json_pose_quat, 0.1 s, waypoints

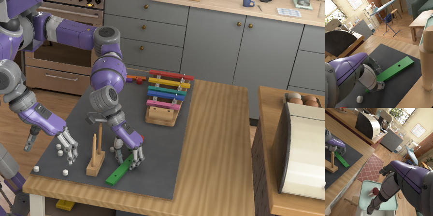R 388 -434 1097, 0 0 -100, 100 0 0, 96, tips 15 -12 123, 21 106 124, 4 106 125, -13 107 122. L 539 -157 903, 0 0 -100, -96 28 0, 23, tips 15 -28 124, 24 -66 125, 6 -66 125, -10 -40 64. Base. Camera 723 -1346 1767, -7 88 -48, 98 14 12
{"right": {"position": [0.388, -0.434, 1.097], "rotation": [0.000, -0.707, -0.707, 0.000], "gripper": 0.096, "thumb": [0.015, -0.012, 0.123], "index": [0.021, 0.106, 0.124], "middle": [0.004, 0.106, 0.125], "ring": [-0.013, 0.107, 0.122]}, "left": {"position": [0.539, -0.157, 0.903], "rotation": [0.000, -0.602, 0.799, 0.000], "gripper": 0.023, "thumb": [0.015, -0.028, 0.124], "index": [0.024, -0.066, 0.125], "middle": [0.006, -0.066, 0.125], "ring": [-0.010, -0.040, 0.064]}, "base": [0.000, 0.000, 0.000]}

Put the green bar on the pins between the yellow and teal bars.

{"left": {"position": [0.539, -0.157, 0.905], "rotation": [0.001, -0.599, 0.801, 0.000], "gripper": 0.008, "thumb": [0.015, -0.035, 0.122], "index": [0.023, -0.062, 0.124], "middle": [0.006, -0.062, 0.124], "ring": [-0.010, -0.040, 0.061]}}
